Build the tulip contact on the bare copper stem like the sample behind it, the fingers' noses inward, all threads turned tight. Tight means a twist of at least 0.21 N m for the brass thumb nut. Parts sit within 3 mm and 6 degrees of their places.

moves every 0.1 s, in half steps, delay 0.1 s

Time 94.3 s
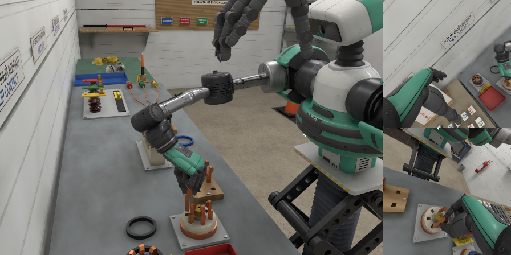C523 R502618424501600500598500479003t515533624i516557626m507545563r490543556l478541551e522569494 L525516356500600500599500511096t515512623i521394624m504394625r487393622l472396602e591539347

R501504502498502501500
R501510502498504501500
R500512503500504500500
R500512500
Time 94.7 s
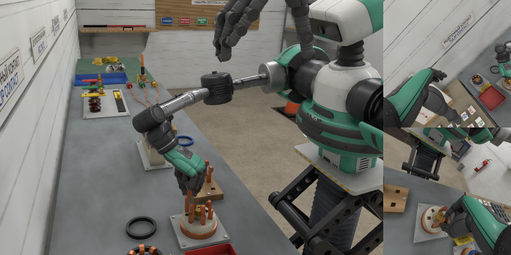C523 R503620424500600500597500477003t515533624i516557626m507545563r490543556l478541551e522569495 L525516356500600500599500511096t515512623i521394624m504394625r487393622l472396602e591539347

R502510499
R503506497
R503504497
R502504499
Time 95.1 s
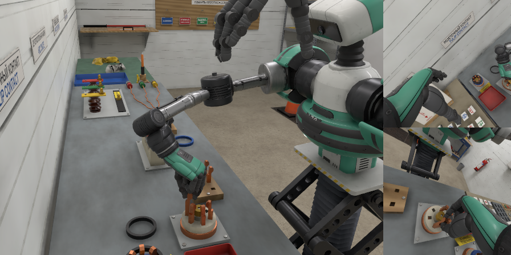C523 R503622424500600500597500477003t515533624i516557626m507545563r490543556l478541551e522570495 L525516356500600500599500511096t515512623i521394624m504394625r487393622l472396602e591539347

hold
R500500500
hold
hold
R500506500
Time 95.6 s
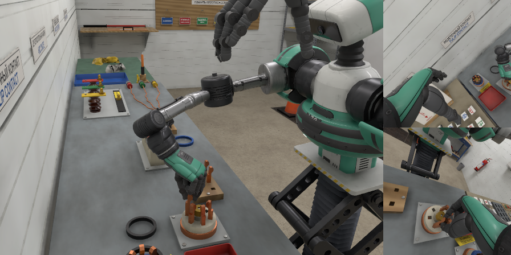C523 R503623423500600500597500477003t515533624i516557626m507545563r490543556l478541551e522571494 L525516356500600500599500511096t515512623i521394624m504394625r487393622l472396602e591539347

R500514503
R500516503
R500514503t502509497i501492497
R500510500t500503499i500497499
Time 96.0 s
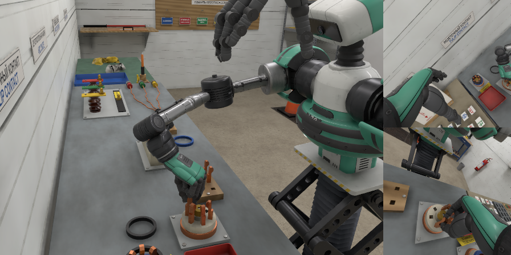C523 R503625424500600500597500477003t515533624i516557626m507545563r490543556l478541551e523572494 L525516356500600500599500511096t515512623i521394624m504394625r487393622l472396602e591539347

Rt500499500i500501500
Rt500499500i500501500
Rt500498500i500502500
Rt500498500i500502500
Rt500495500i499507500m500500502r500499501l500499501
Rt500496500i499506500m500501504r500499502l501498503
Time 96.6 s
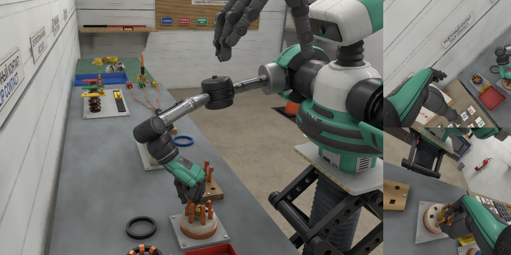C523 R503626424500600500597500477007t515531624i516560626m507545563r490543556l478541551e523573494 L525516356500600500599500511096t515512623i521394624m504394625r487393622l472396602e591539347

Rt500498500m500500505r500498506l500499505
R501492502m500498507r500499504l500499504
R501472502t500501500r500497504
R505456512500496500500t500499500i500501500m500499504r500498503l501500502e493476516
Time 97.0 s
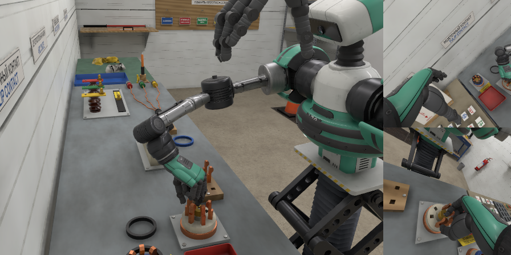C523 R503626424500600500597500477013t515527624i515566626m507544569r490541561l478539555e523572494 L525516356500600500599500511096t515512623i521394624m504394625r487393622l472396602e591539347

R515458544500486500500t500499500r500499503
R527472581500476500500m500500502l501500502
R535494606500470500500l500500502
R538512616500466500500r500501501e494510606
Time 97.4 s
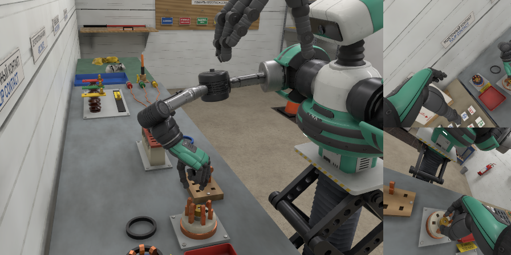C523 R506618433499600500599500486014t515527624i515567626m507543573r490539564l479539557e520569505 L525516356500600500599500511096t515512623i521394624m504394625r487393622l472396602e591539347

R538520619502464499500r500501501l500500502e501508602
R538520616502464499500r500501501e509508596
R537520609502466499500e515506588
R535518596502472499500e518502576
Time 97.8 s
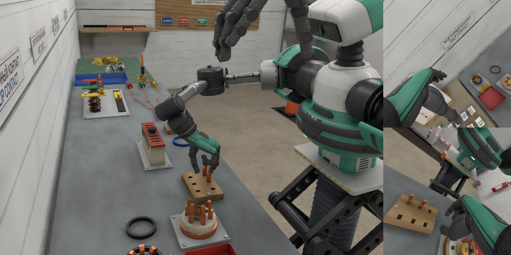C523 R514621458499600499599501512014t515527624i515567626m507543574r490540565l479539560e520571528 L525517356500600500599500511096t515512623i521394624m504394625r487393622l472396602e591539347

R524514571502478499500
R515508547502486499500
R508504522
R502502506502498499500
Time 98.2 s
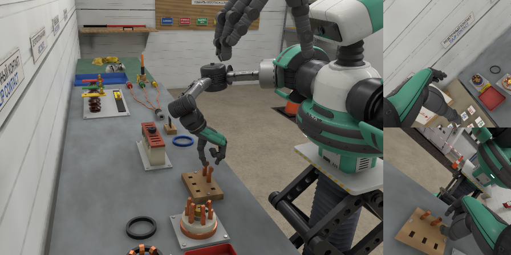C523 R520624474499600499596501528014t515527624i515567626m507543574r490540566l479539560e524572541 L525516356500600500599500511096t515512623i521394624m504394625r487393622l472396602e591539347

hold
hold
R500512500
R500526500
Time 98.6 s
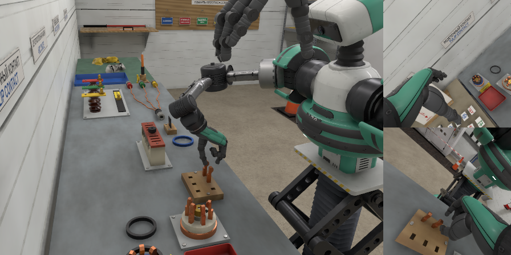C523 R520624474500600499596500529014t515527624i515567626m507543574r490540566l479539560e524572541 L525516356500600500599500511096t515512623i521394624m504394625r487393622l472396602e591539347

R500530500
R500524500t500502500i500496500
R500514500t500504500i500494500
R500506500t500504500i500494500
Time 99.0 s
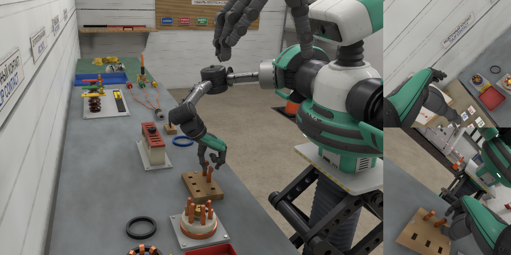C523 R520630474500600500596500529013t515527624i515567626m507543574r490540566l479539560e524574541 L525516356500600500599500511096t515512623i521394624m504394625r487393622l472396602e591539347

Rt500504500i501493500
Rt500504500i501493500
R500500500t500504500i501493500
Rt500501500i500497499
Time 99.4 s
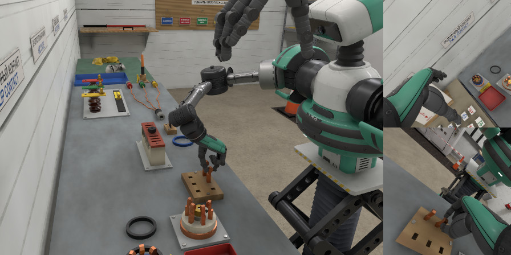C523 R520631474500600500596500529005t515532624i516559626m507543574r490540566l479539560e524574541 L525516356500600500599500511096t515512623i521394624m504394625r487393622l472396602e591539347

Rt500504498i501493497l500500499
Rt501509497i502489496m500500497r500500497l500500497
R500496500t501512496i502488495l501500497
R502478499i502489496m500500497r500500497
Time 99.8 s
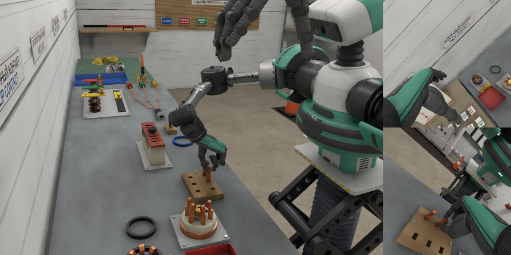C523 R520631474500600500596500529004t515532624i516556626m507543573r490540565l478539559e524575541 L525516356500600500599500511096t515512623i521394624m504394625r487393622l472396602e591539347

R499458496500504500500t501512497m500500497r500500497l501501498
R494444477500522500500m500500497l501500498
R488438453500546500500m500500497r500500497l500500498e491476486
R480450428500570500500m500500497r500500497l500500498e491484479
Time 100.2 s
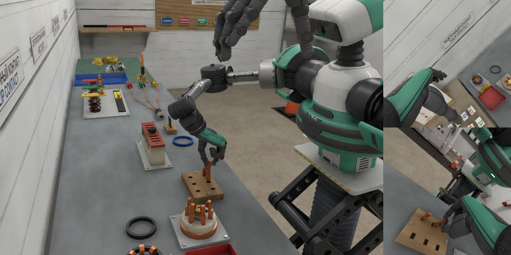C523 R519623472500600500597500522003t515532624i516556625m507543569r490540561l479540556e524572540 L525516356500600500599500511096t515512623i521394624m504394625r487393622l472396602e591539347

R475470412499588498500e492492481
R473480403499596498500m500500497r500501498l500501498e495496484
R471482402497598500500e495496488
R471480402498596501500e497492490
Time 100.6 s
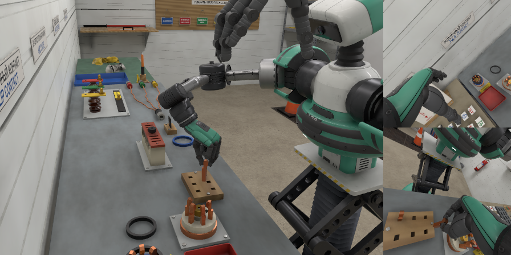C523 R514615454500600501593500463003t515532624i516556626m507543566r491540558l479540553e522570536 L525517356500600500599500511096t515512623i521394624m504394625r487393622l472396602e591539347

R472484406498594501500m500501498r499501499l500501498e495490488
R476496414497586500500e497490487
R480512428496572501500e497494487
R489526458497542503500m500501500r500501499e499502493
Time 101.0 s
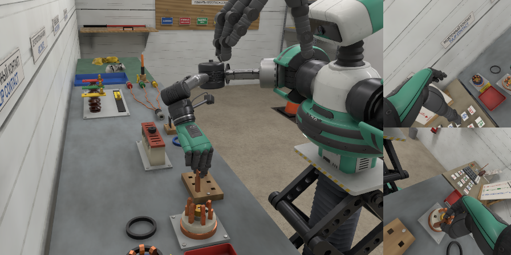C523 R508613434501600501548501412003t515532624i516556626m507544563r490542557l478541551e521567532 L525516356500600500599500511096t515512623i521394624m504394625r487393622l472396602e591539347

R497534487
R500524500
hold
hold
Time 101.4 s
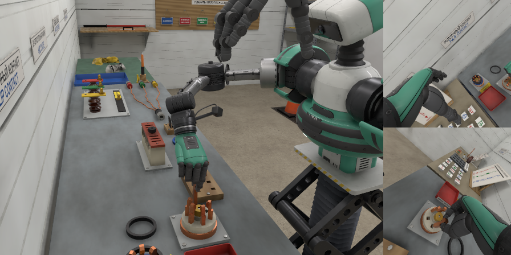C523 R507618429500600500531500405004t515532624i516556626m507545563r490542556l478542551e520569531 L525516356500600500599500511096t515512623i521394624m504394625r487393622l472396602e591539347

hold
R501506502500506500500
R501512502500510500500
R501514502
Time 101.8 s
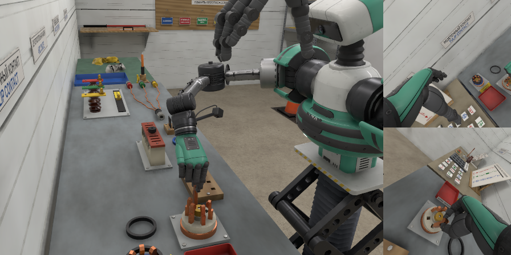C523 R507619429500600500530500404004t515532624i516556626m507545563r490542556l478542551e521569531 L525516356500600500599500511096t515512623i521394624m504394625r487393622l472396602e591539347

R500512500500502500500t502512496r500501499
R500508500
R500506497
R500506497
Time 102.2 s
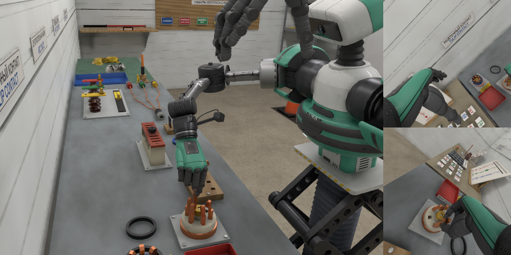C523 R507622429500600500527500404004t515533624i516557626m507545563r490543556l478542551e521570532 L525516356500600500599500511096t515512623i521394624m504394625r487393622l472396602e591539347

R499506498
hold
hold
hold
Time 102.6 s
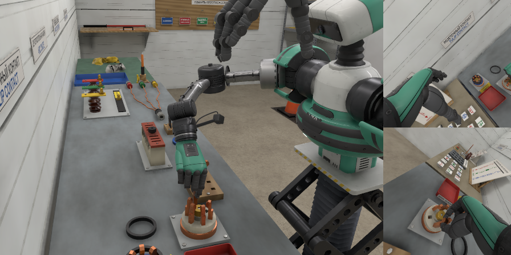C523 R506623429500600500527500404004t515533624i516557626m507545563r490543556l478542551e521571531 L525516356500600500599500511096t515512623i521394624m504394625r487393622l472396602e591539347

R503506500
R503514500
R502516499
R502514499t502508498i501492497
R502508499t500503499i500497499
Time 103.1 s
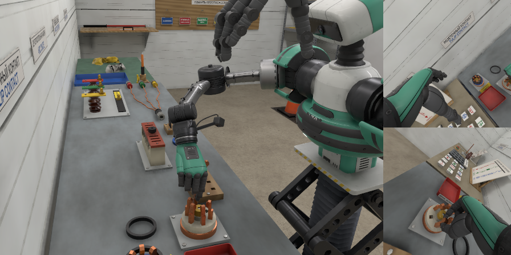C523 R507625428500600500527500404004t515533624i516557626m507545563r490543556l478542551e521572531 L525516356500600500599500511096t515512623i521394624m504394625r487393622l472396602e591539347

R500504500t500499500i500501500
Rt500499500i500501500
Rt500498500i500501500
Rt500498500i500502500
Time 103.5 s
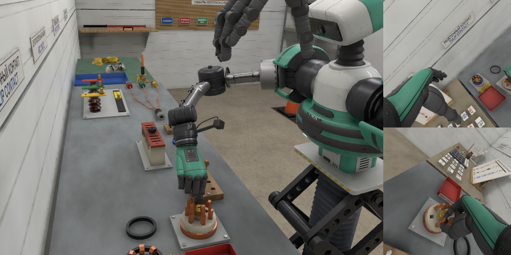C523 R507627428500600500527500404006t515531624i516559626m507545563r490543556l478542551e521572531 L525516356500600500599500511096t515512623i521394624m504394625r487393622l472396602e591539347

Rt500495500i500506500m500499502r500499501l500499501
Ri499507499m500501504r500499502l501497503
Rt500499500m500500505r500498506l500499504
R501490502i499502500m499499503r500499504l500499503
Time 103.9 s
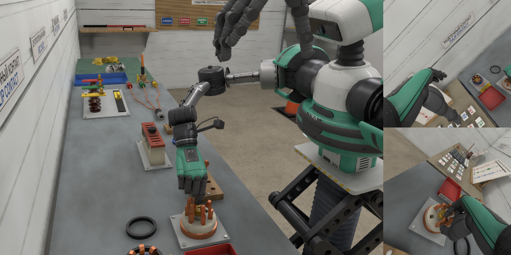C523 R507627428500600500527500404014t515527624i516565625m507545566r490542557l479539552e521572531 L525516356500600500599500511096t515512623i521394624m504394625r487393622l472396602e591539347

R501472502m499497505r500497504l500500506
R503458513500490500500t500499500i500501500m500499505r500498503
R508452538500468500500m500500505r500499503e501482520
R513464567500444500500m500500502e504488527
